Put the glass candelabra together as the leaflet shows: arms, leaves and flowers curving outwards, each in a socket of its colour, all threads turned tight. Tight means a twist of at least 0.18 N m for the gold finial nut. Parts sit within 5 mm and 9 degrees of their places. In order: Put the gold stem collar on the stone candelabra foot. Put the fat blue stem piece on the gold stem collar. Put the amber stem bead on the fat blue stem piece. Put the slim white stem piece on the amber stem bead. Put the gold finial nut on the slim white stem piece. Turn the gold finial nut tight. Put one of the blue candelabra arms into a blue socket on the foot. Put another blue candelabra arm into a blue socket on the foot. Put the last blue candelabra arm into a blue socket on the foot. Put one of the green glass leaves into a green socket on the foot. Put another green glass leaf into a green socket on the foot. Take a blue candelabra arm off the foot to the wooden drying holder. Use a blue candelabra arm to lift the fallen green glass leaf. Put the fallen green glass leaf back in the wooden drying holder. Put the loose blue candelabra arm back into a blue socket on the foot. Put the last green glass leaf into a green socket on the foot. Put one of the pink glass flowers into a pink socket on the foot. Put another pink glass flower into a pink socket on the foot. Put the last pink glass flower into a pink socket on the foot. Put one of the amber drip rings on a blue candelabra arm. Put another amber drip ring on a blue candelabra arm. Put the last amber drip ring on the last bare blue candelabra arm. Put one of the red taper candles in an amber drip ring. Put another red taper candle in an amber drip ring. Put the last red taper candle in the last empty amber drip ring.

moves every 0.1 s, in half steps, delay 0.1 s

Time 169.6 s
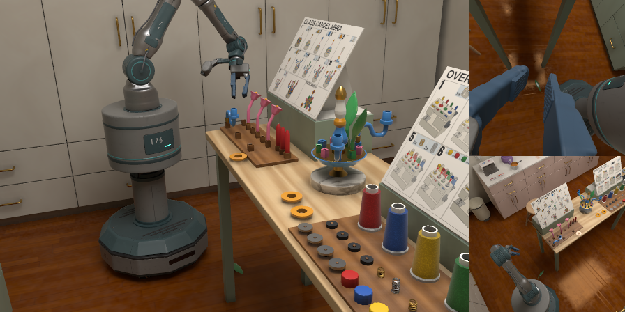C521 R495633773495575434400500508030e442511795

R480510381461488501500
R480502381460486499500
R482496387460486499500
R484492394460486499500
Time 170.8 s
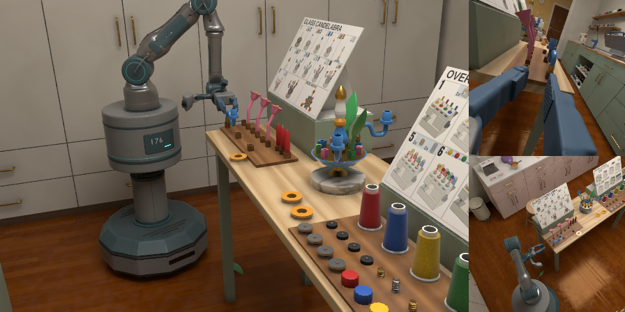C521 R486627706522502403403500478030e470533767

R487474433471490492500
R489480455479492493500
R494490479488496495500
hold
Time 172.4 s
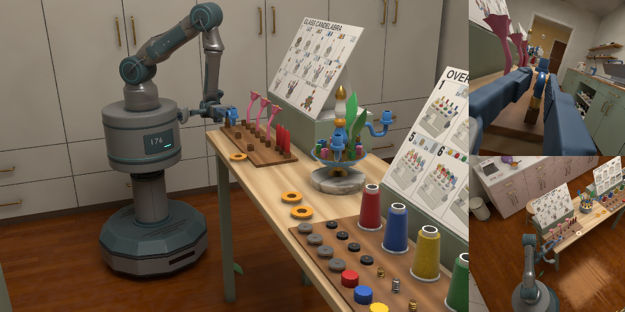C521 R487624682529481406404498471024e470542742

R498498501
hold
hold
R500498500
R502498501500500500482
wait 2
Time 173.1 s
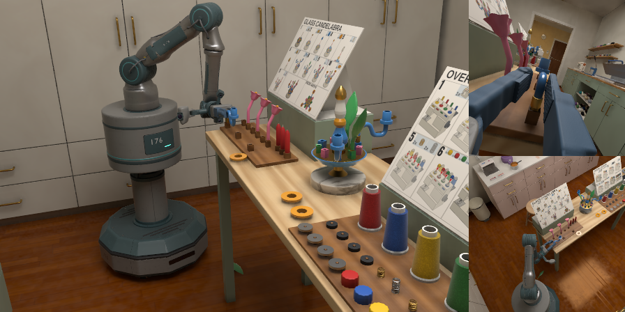C521 R487624682529481406404498471024e470542743

hold
hold
hold
hold
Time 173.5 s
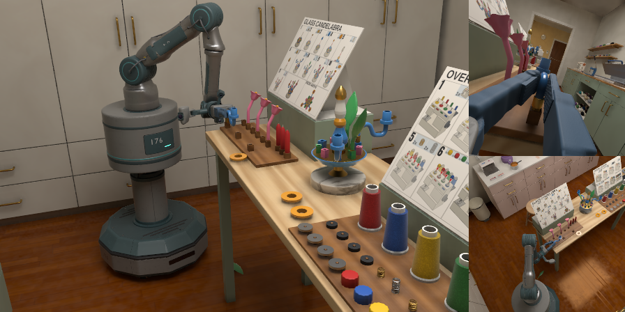C521 R487624682528481406404499471012e470542743

R498498501502500501500
hold
R496496501499500498500
R497494503497498497500
R495492504495500497500
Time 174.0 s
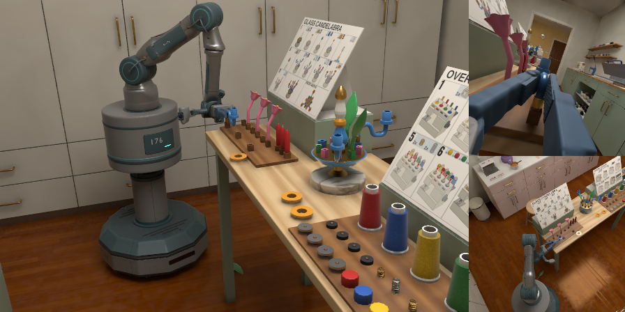C521 R487624682528480406404499472012e470542743

R495490504495500497500
R496482501
R496474501
R496470501
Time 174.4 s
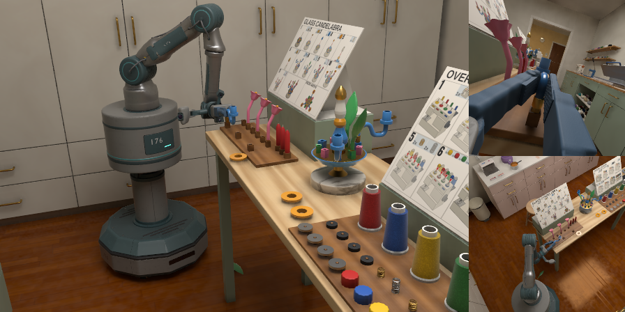C521 R487621682528478407404500471012e469541743

R498470501
R498468501
R498468501
R498480501
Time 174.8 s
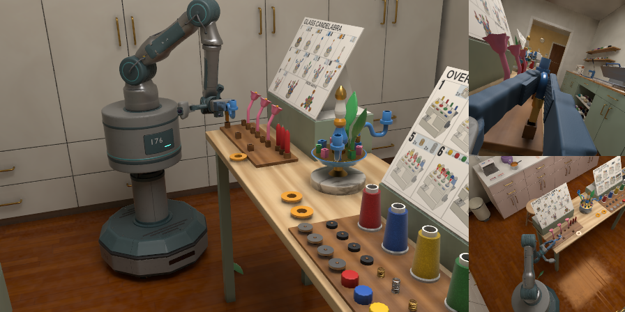C521 R487616682528478407404499471012e466535745

hold
R498498501
hold
hold
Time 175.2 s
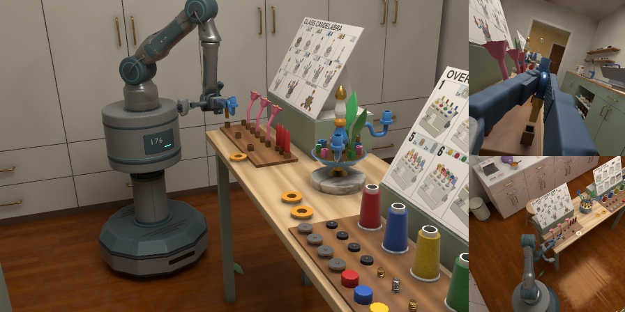C521 R487614682528478407404499471012e465534745

R495492518
R494490537
R494488558
R494490566500502500500
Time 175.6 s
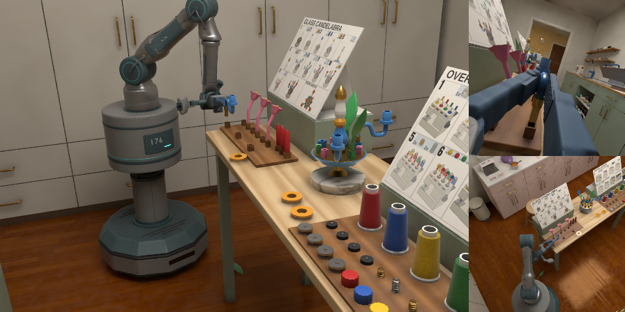C521 R486613689528478407404500471012e466533751

R495494570504504501500
R498502571509506502500
R503516576516510504500
R509528583523514506500
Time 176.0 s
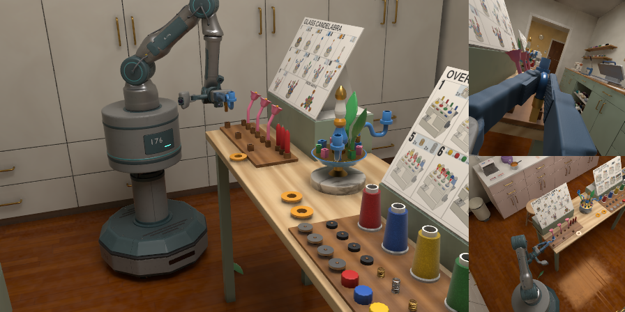C521 R486614704524484404403500475012e467530767

R512538586529516506500
R514544583533518505500
R512550580534518503500
R511558576536520502500
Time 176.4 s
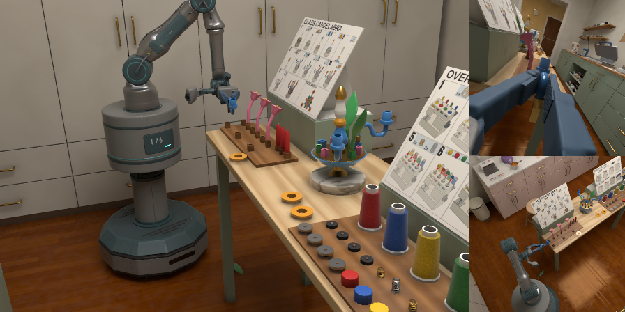C521 R490623721512505401401500488012e464527784

R508566571536520502500
R506572565534520501500
R501580556533520499500
R497586547533520499500
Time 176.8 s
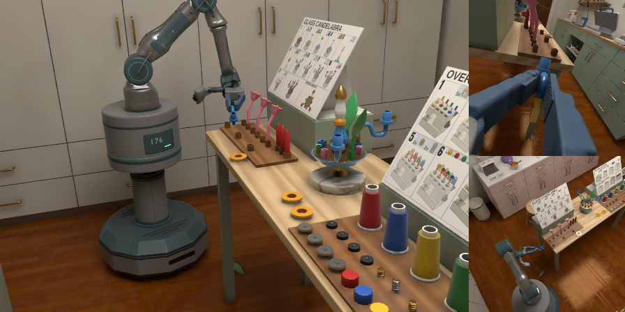C521 R491638735498528404400501502012e465529792

R495590539531520499500
R493594533530520497500
R491594527528520496500
R488594524527518494500
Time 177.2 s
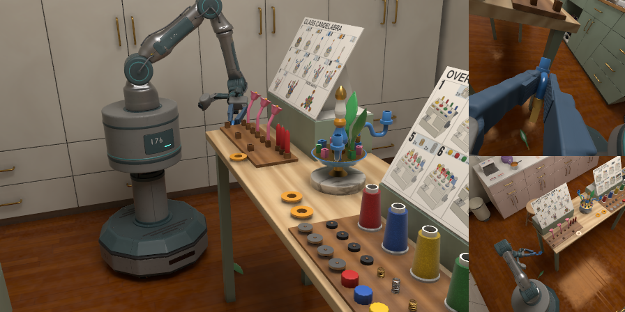C521 R490658742486547413401500516012e471537793

R488594524527518494500
R489594526527518492500
R491594526527520492500
R489594526527520492500
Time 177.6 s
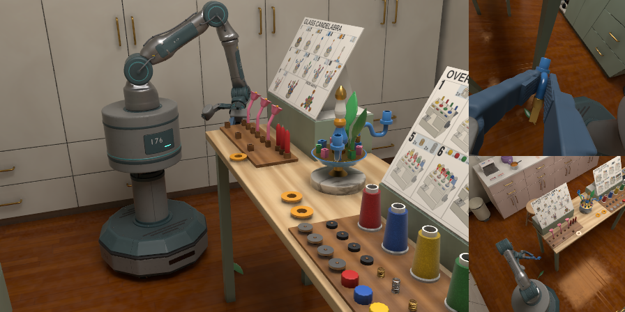C521 R488677747477563425404500529012e477546791

R491594526526518490500
R491594526524518489500
R492594523524518489500
R492594521524518489500
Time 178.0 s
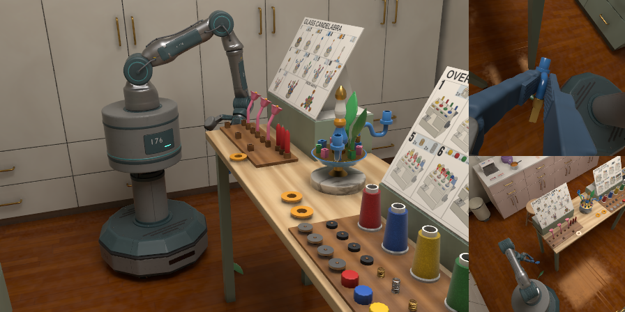C521 R487695752473574438408501540012e482553789

R493594519524520489500
R494594514521520488500
R495596512521520488500
R495596510519518488500
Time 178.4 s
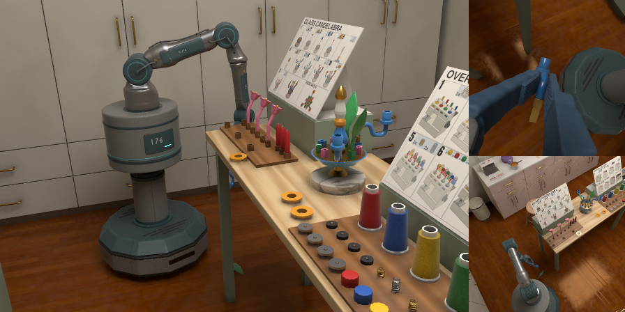C521 R486717755472585456416500554012e488568783

R496594507519518486500
R497594505517518487500
R499594502517518487500
R498594501515518487500
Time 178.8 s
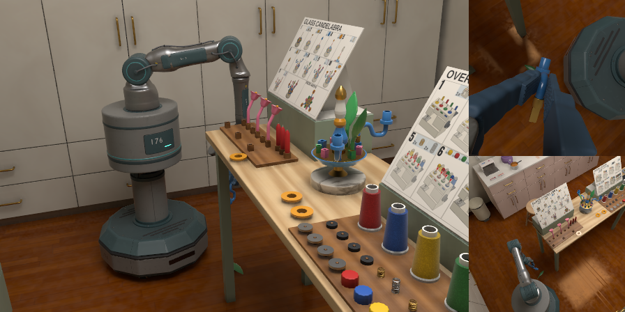C521 R486735756474591469423500563012e491579778

R499592496515518485500
R498592494515518485500
R500592494513520486500
R501592496513520486500
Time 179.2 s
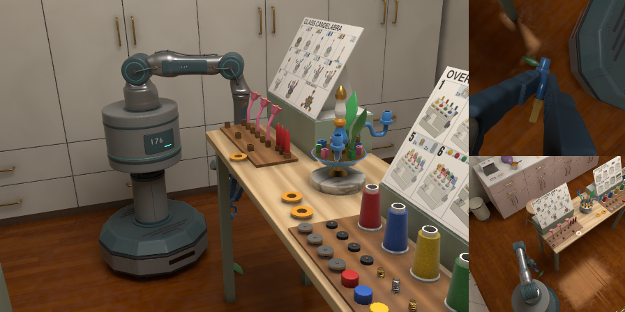C521 R486755755479596481432499573012e492596770

R501592496511516487500
R500588494511514487500
R501578496507512490500
R503566497506510492500
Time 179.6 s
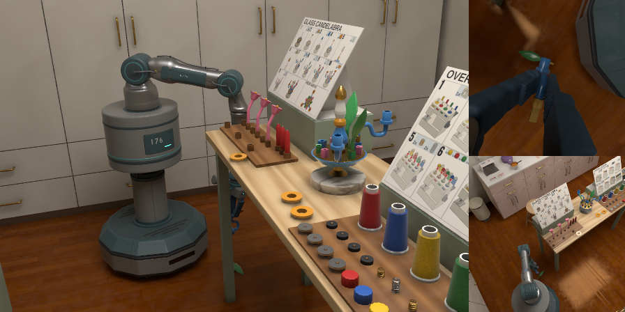C521 R485775754486599491441499581012e489617761

R504558499503506495500
R501556498503504495500
R499554498
R500552500
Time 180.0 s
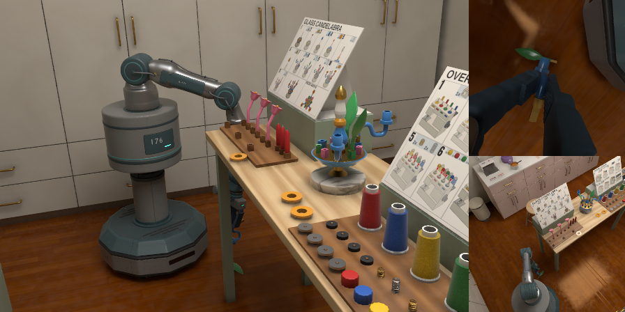C521 R486788754488599494444498583012e485629759

R501546502
R500538500
R500520500
hold
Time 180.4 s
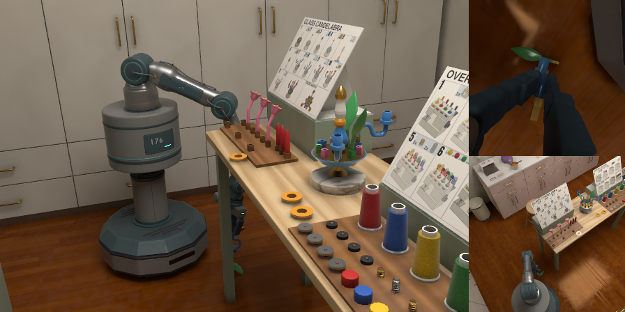C521 R486796754488599494444499583011e482638760

hold
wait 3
R500496500
R502496499
hold
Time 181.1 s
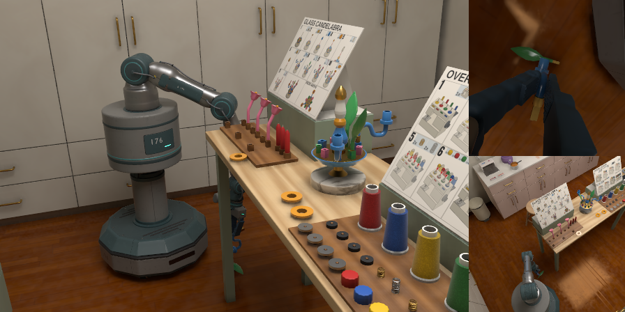C521 R486796754488599494444499583011e482637760

hold
hold
R497516503501502502500
R495534504500502506500
